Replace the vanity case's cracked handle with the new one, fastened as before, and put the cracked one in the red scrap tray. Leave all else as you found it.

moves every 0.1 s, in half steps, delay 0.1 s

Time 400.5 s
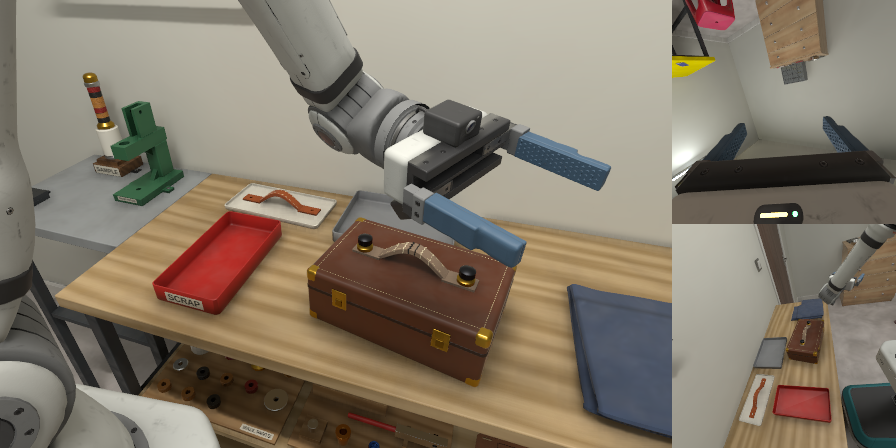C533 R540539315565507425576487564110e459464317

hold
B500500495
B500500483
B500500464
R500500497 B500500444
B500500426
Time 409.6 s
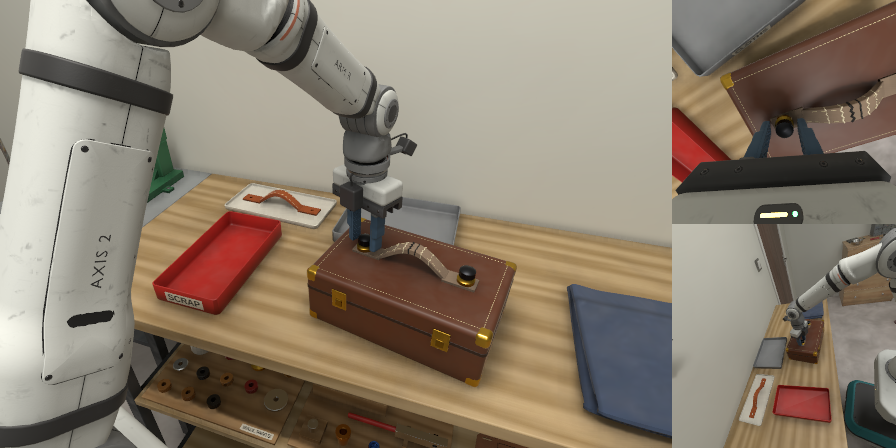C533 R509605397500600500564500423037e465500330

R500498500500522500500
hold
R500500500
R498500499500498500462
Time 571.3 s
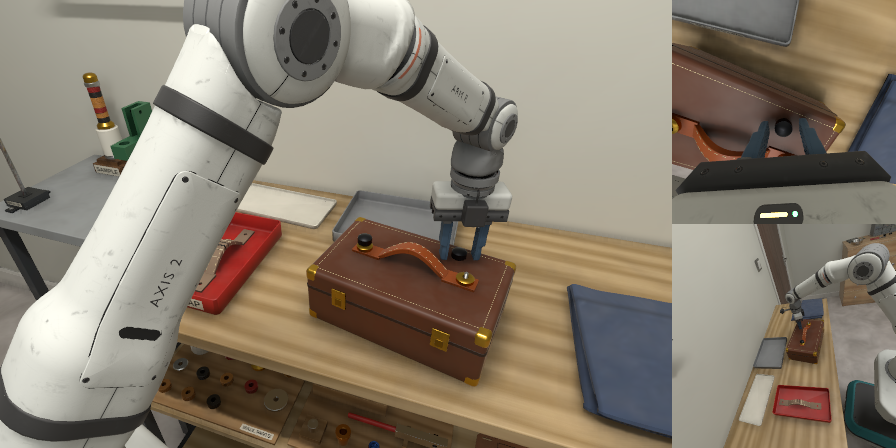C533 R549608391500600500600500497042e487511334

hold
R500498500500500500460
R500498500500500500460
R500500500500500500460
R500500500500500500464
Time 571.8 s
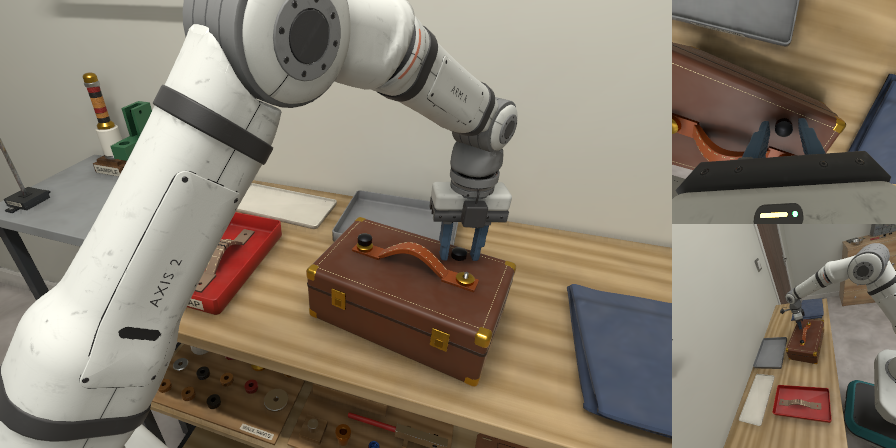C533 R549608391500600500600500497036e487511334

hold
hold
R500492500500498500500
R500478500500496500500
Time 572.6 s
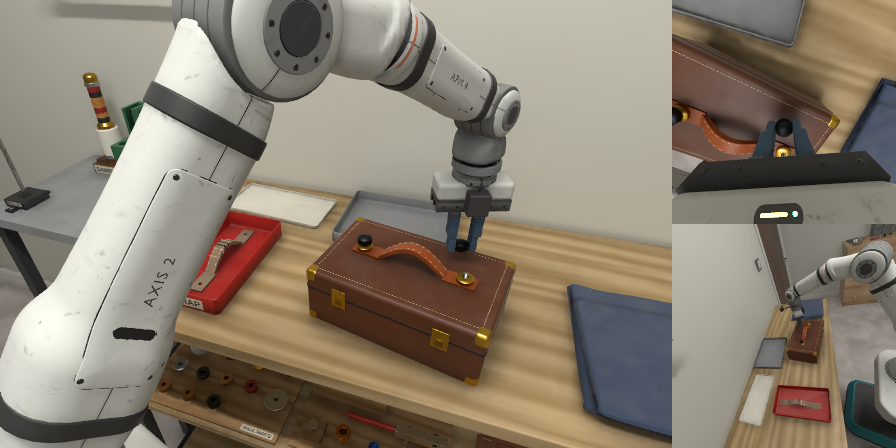C533 R548602391500600500600500505023e485509332

R498456478500462500500
R498458471500462500500
R497466464499462502500
R498472458499462502500
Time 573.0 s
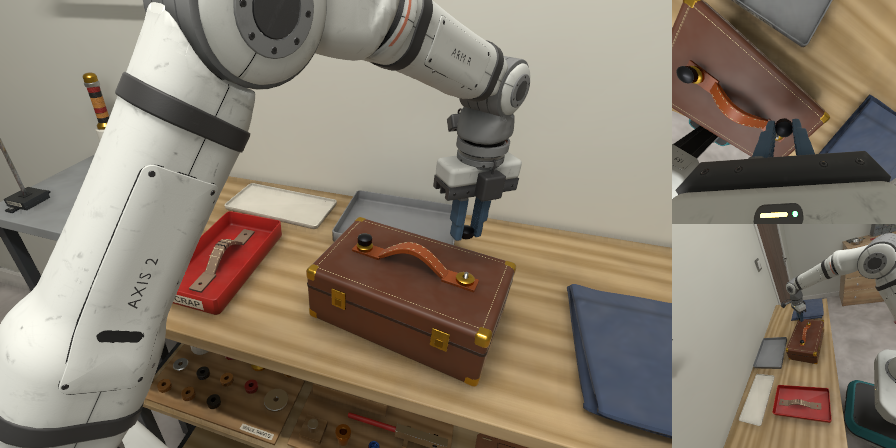C533 R548593387500600500595500531023e482506328

R498488455500462500500
R497504457500464500500
R498518467498470499500
R501524482498478499500
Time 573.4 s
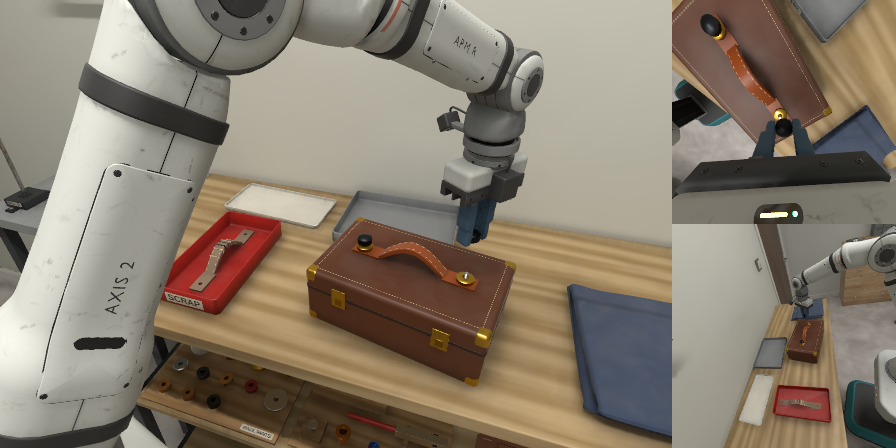C533 R548591378500600500584500555023e479502323

R499522493500488500500
hold
R498502499500498500500
hold
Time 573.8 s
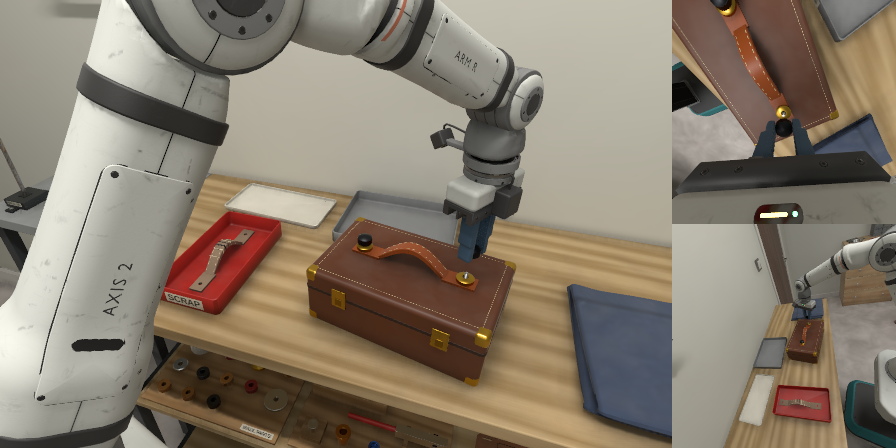C533 R548595375500600500577500563023e480502322

hold
hold
R500514500
R497528501
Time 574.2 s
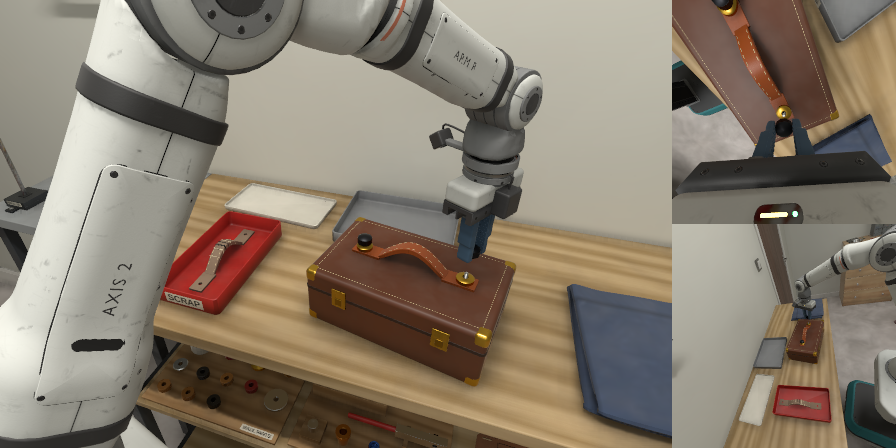C533 R548595376500600500577500564023e480502322

R497532501501500503500
R497524501
R500520500
R500518500
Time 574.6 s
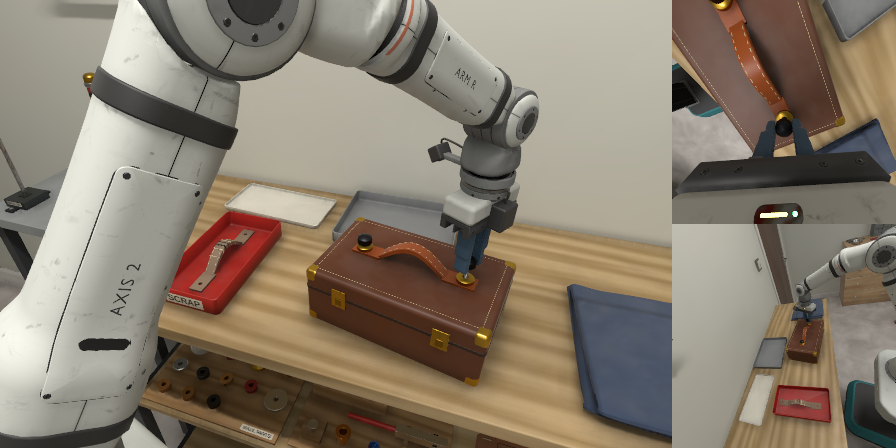C533 R547601376499600500577501564023e481503323

R500518500
R498514499
R498508499
R499504502500500500500
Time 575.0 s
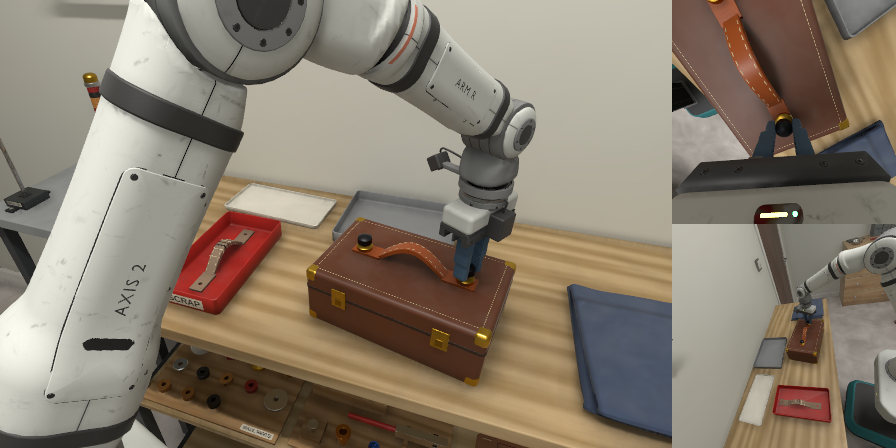C533 R547604376500600500577500564023e482504324

hold
hold
R499502502500546500500
R499502502500592500500
R499502502500614500500
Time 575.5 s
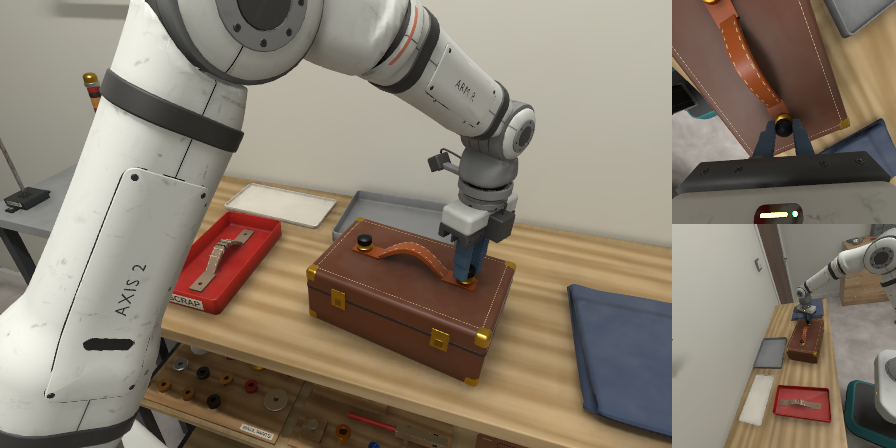C533 R547604376500600500583500555023e482504324

R499502502501616498500
R499502502499618497500
R499502502498618499500
R499502502500616500500
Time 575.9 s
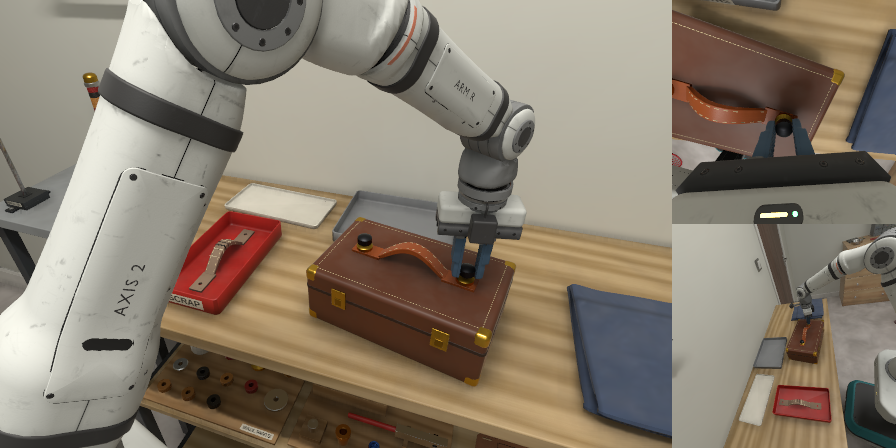C533 R547604376500600500597500477023e482504324

R499502502501616498500
R499502502501616498500
R499502502501618498500
R499502502498618499500
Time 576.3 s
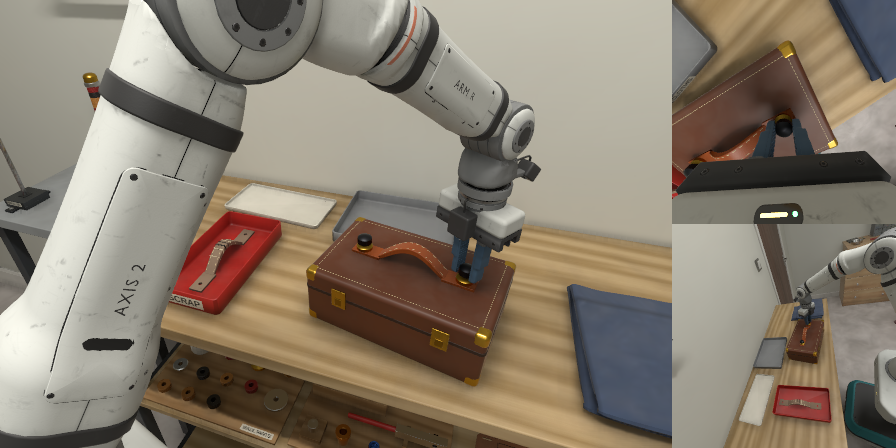C533 R547604376500600500550500414023e482504324

R499502502498616499500
R499502502499616497500
R499502502499616497500
R500502500500616500500
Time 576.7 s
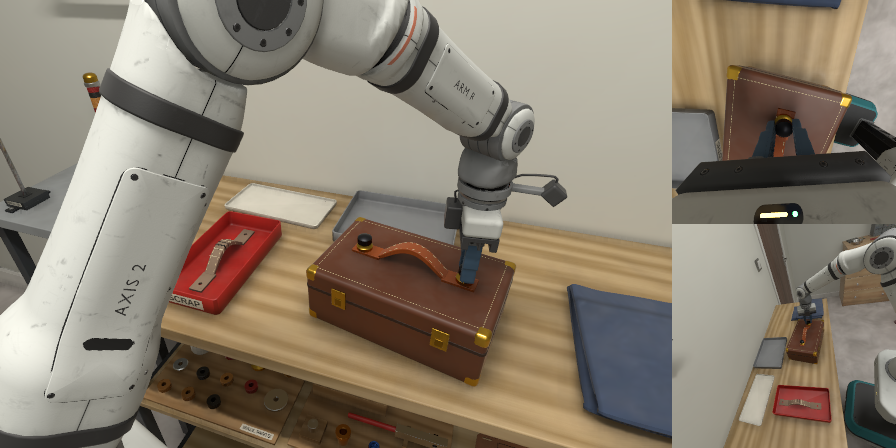C533 R547604376500600500471500404023e482504324

R499502502500618500500
R499502502501618498500
R500502500499616497500
R500502500498616499500
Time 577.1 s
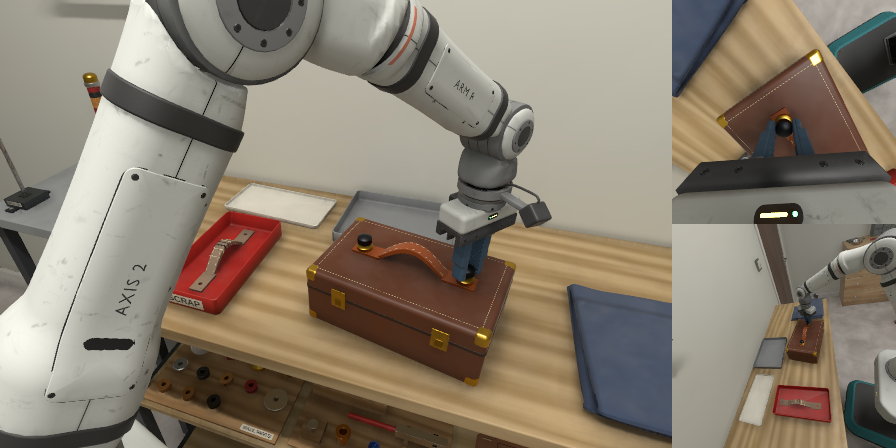C533 R547604376500600500410500457023e482504324

R499500502501616498500
R499500502501618498500
R499502502501610498500
R499500502498570499500
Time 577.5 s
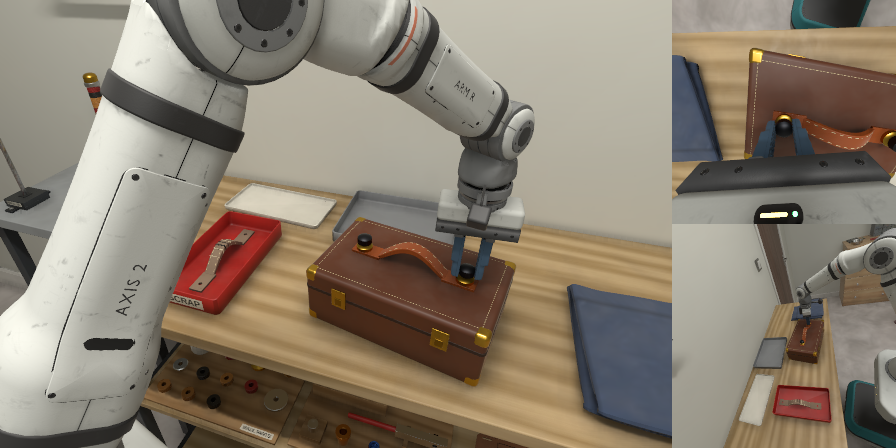C533 R547604376500600500407500536023e482504324

R499500502498528499500
hold
hold
R499502502500500500510
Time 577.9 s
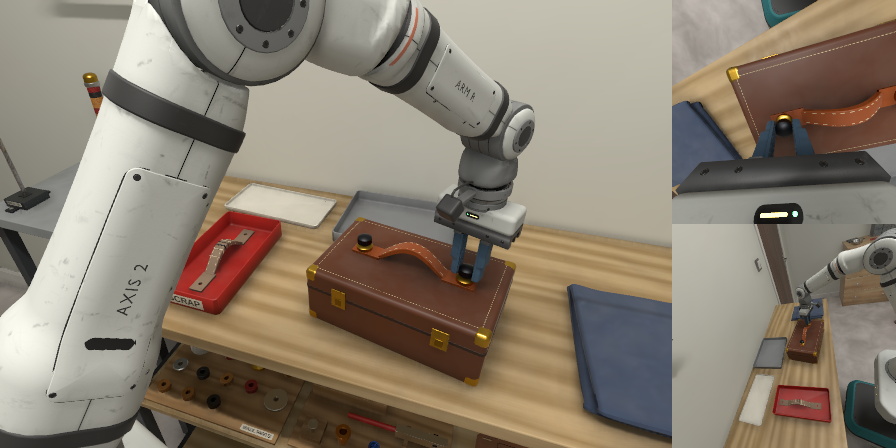C533 R547604376500600499423500564023e483504324

R499502502500500500509
hold
hold
R501498498501492498500
R501498498500454500500
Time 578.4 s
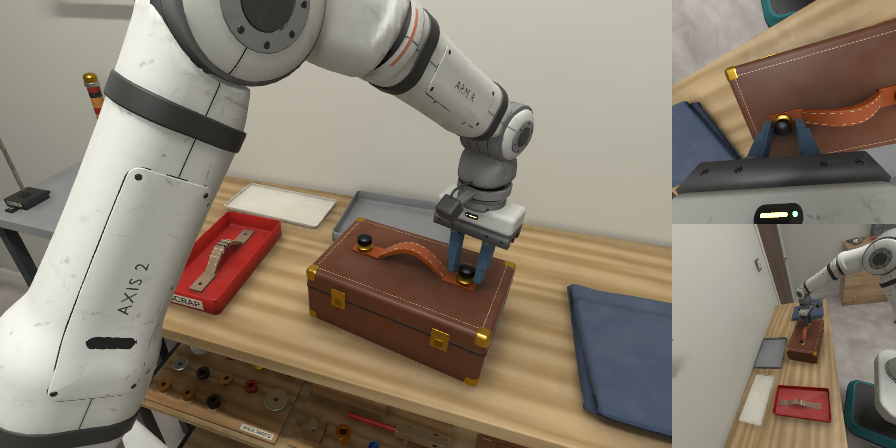C533 R547605376500600499423500564032e483504325

R500498500500412500500
R500500500501388503500
R498500499501382503500
R500500500500382500500
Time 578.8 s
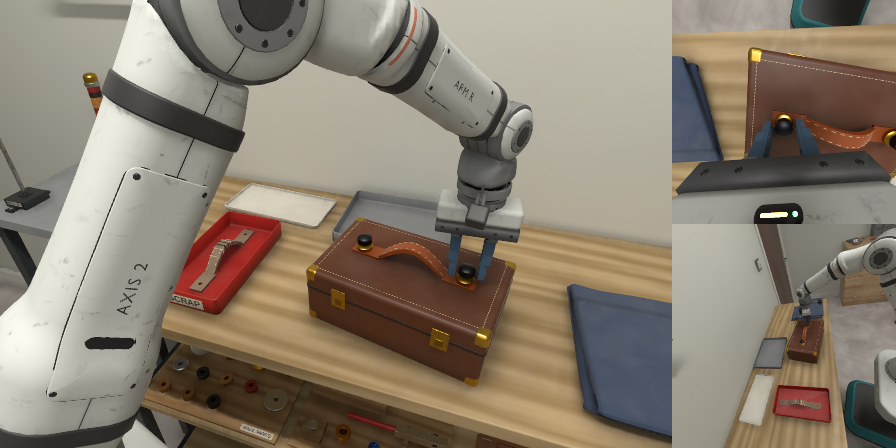C533 R547605376500600500402500517032e482504324

R500498500500382500500
R500498500499382502500
R500500500501384503500
R500500500501384503500
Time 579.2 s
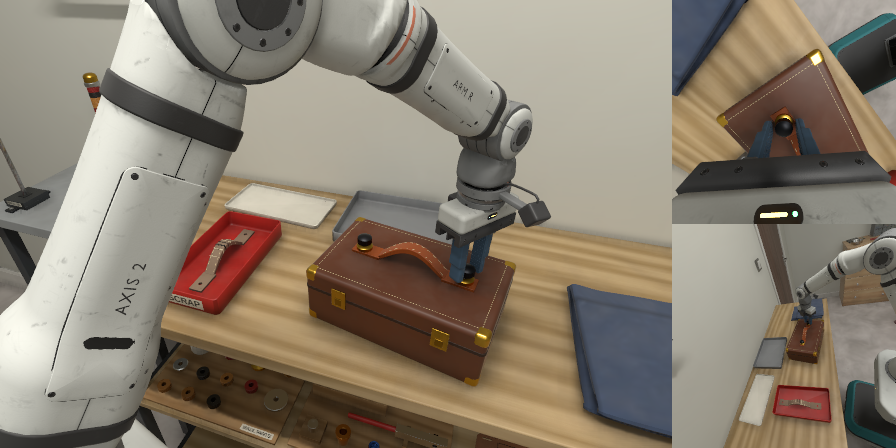C533 R547604376500600499421500438032e482504324

R498500499502382501500
R500498500500382500500
R500500500500382500500
R500500500499382502500
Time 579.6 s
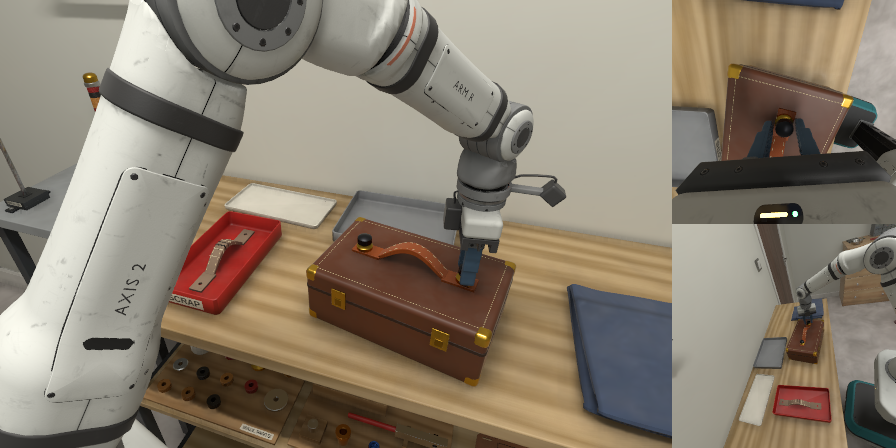C533 R547604376500600500493500400032e482504324

R500500500499384502500
R500498500499384502500
R500500500501382503500
R500500500502382501500
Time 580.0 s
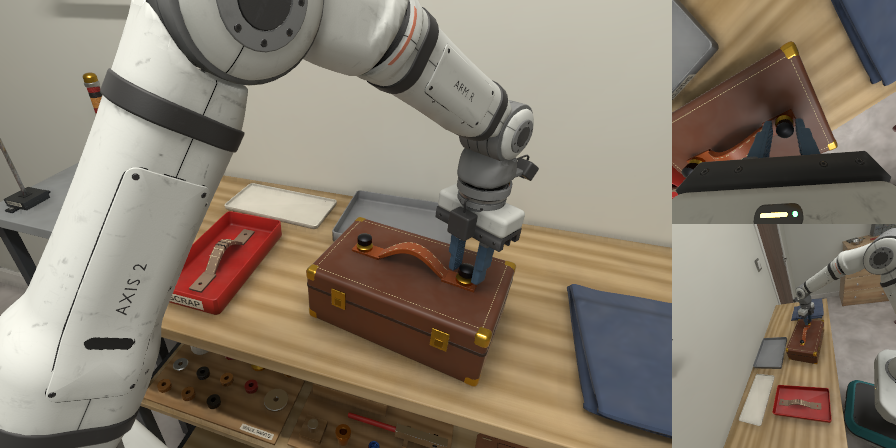C533 R547604376500600500569500427032e482504324

R500500500502382501500
R498498499500382500500
R498500499500384500500
R500500500500384500500
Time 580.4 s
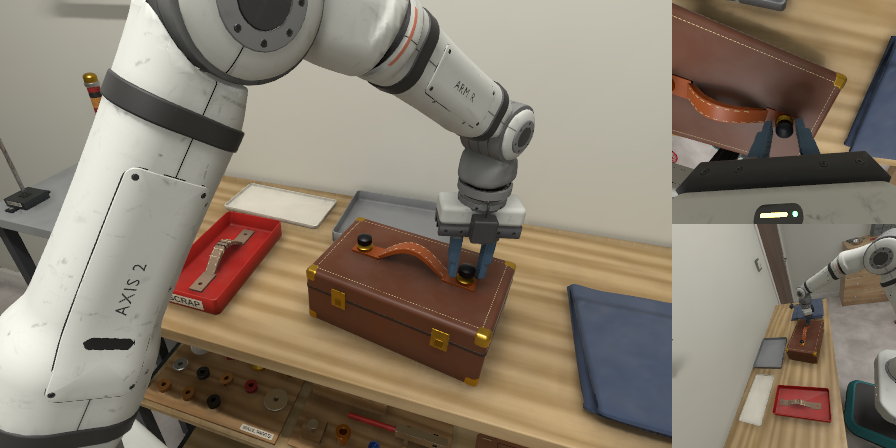C533 R547604376500600500600500503032e482504324

R500500500499382502500
R500498500499382502500
R500500500500382500500
R500498500502382501500
